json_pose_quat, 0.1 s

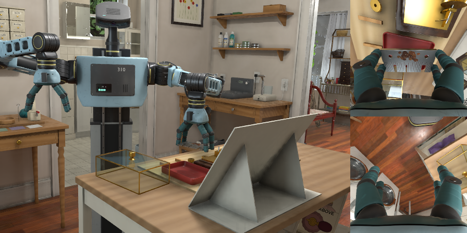R 447 -235 241, 0 0 -100, 7 100 0, 112, tips 19 -66 131, 19 66 131, -19 66 131, -19 -66 131. L 544 272 122, 0 0 -100, 76 65 0, 104, tips 18 60 131, 19 -61 131, -19 -60 131, -19 59 132. Base. Camera 1703 -63 435, -96 21 -18, 21 98 3
{"right": {"position": [0.447, -0.235, 0.241], "rotation": [0.001, -0.035, -0.999, 0.000], "gripper": 0.112, "thumb": [0.019, -0.066, 0.131], "index": [0.019, 0.066, 0.131], "middle": [-0.019, 0.066, 0.131], "ring": [-0.019, -0.066, 0.131]}, "left": {"position": [0.544, 0.272, 0.122], "rotation": [0.001, -0.419, -0.908, 0.000], "gripper": 0.104, "thumb": [0.018, 0.060, 0.131], "index": [0.019, -0.061, 0.131], "middle": [-0.019, -0.060, 0.131], "ring": [-0.019, 0.059, 0.132]}, "base": [0.000, 0.000, 0.000]}

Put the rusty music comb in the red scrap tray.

{"right": {"position": [0.447, -0.236, 0.240]}, "left": {"position": [0.554, 0.251, 0.079], "rotation": [0.002, -0.504, -0.864, 0.000], "gripper": 0.090, "thumb": [0.018, 0.039, 0.134], "index": [0.019, -0.030, 0.134], "middle": [-0.019, -0.029, 0.134], "ring": [-0.019, 0.032, 0.135]}}
